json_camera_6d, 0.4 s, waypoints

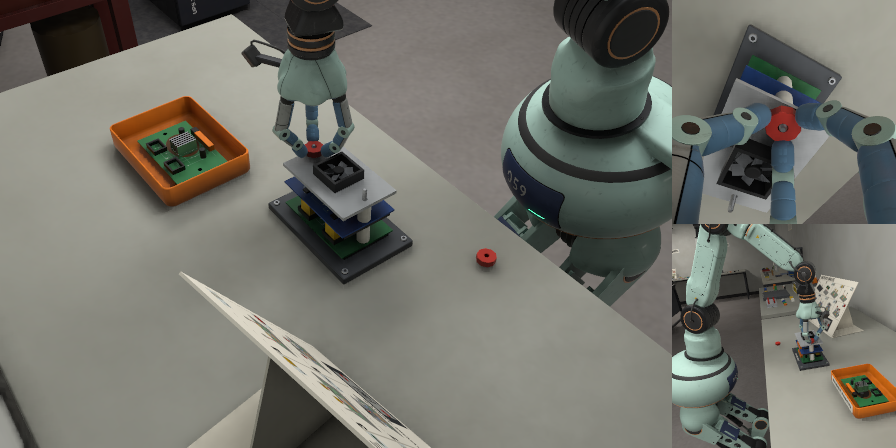R -31 -114 987, 0 71 70, 83 -39 40, 23, tips 0 -19 147, 16 9 146, -18 9 146. Base. Camera 732, 0 -71 -70
{"arm": {"position": [-0.031, -0.114, 0.987], "rotation": [-0.564, -0.581, 0.586, 0.826, -0.394, 0.404], "gripper": 0.023, "thumb": [0.000, -0.019, 0.147], "index": [0.016, 0.009, 0.146], "middle": [-0.018, 0.009, 0.146]}, "base": [0.000, 0.000, 0.000]}

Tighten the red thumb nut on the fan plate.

{"arm": {"position": [-0.031, -0.118, 0.984], "rotation": [-0.806, -0.416, 0.421, 0.592, -0.563, 0.576], "gripper": 0.031, "thumb": [0.000, -0.024, 0.147], "index": [0.019, 0.011, 0.146], "middle": [-0.021, 0.011, 0.147]}, "base": [0.000, 0.000, 0.000]}
